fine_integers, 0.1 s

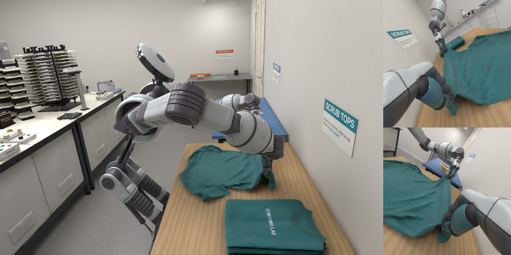R 692 -213 113, 2 17 -99, 17 97 17, 0, tips 22 46 154, 31 64 155, 6 61 153. L 694 222 116, 3 -16 -99, -17 97 -17, 0, tips 23 -46 154, 31 -63 155, 7 -58 153. Base. Camera 490 -1328 763, -13 93 -35, 99 11 -7
69230,-21322,11300,2703,31145,2657,0,2187,4612,15430,3087,6357,15527,638,6075,15265,69376,22196,11615,-2667,30997,-2612,0,2253,-4573,15365,3109,-6300,15509,669,-5757,15305,0,0,0

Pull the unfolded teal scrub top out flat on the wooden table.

67287,-21345,9270,2720,31129,2651,0,2589,8660,13558,2776,3678,14262,669,5261,14776,67432,22263,9608,-2641,30995,-2587,0,2551,-8197,13708,2781,-3694,14254,676,-4876,14769,-13,-1,1
